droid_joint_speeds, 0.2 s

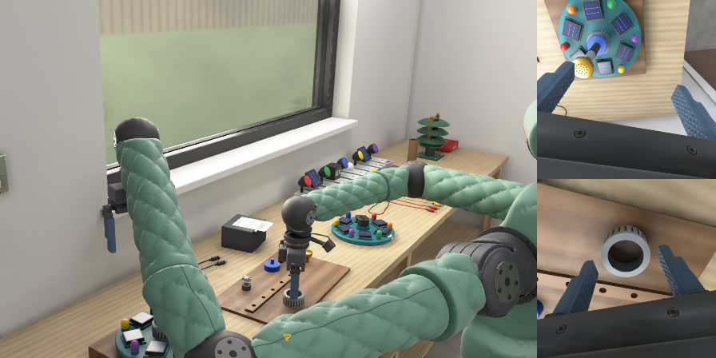R joints 86 3 -89 102 86 -91 49, 573 276 59, 0 0 -100, -77 64 0, 69. L joints -19 88 46 105 95 -116 15, 545 715 310, 0 0 -100, 0 100 0, 110. Torso joints 552. Base. Camera -464 1154 804, 76 -57 -31, -59 -81 4

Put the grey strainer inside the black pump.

[-0.03, -0.01, -0.11, -0.01, -0.09, 0.08, -0.04, 0.37, 0.00, 0.00, 0.00, 0.00, 0.00, 0.00, 0.00, 0.00, -0.001, 0.000, 0.000, 0.00]
